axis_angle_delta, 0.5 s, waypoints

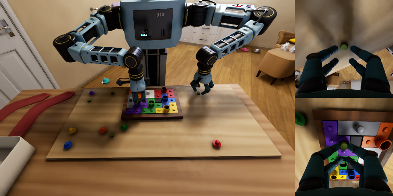R 402 -74 75, 0 4 -100, -100 -3 0, 15, tips 19 -15 131, 19 15 131, -19 11 129, -19 -9 129. L 291 261 40, -18 16 -97, -68 -73 0, 28, tips 19 23 131, 19 -21 130, -19 -22 131, -19 22 131. Base. Camera 881 -23 522, -74 -3 -67, 0 100 -4

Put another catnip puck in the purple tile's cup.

right position: 0.0 0.0 -0.3; rotation: 0.94 -0.33 0.11 0.1; gripper: 0.0; thumb: 0.0 0.5 -0.1; index: 0.0 -0.5 -0.2; middle: 0.0 0.0 0.0; ring: 0.0 0.0 0.0
left position: 0.0 0.0 -0.7; rotation: -0.54 -0.78 -0.33 0.2; gripper: 2.7; thumb: 0.0 -0.2 0.0; index: 0.0 0.1 0.0; middle: 0.0 0.1 0.0; ring: 0.0 -0.1 0.0
base: 0.0 0.0 0.0
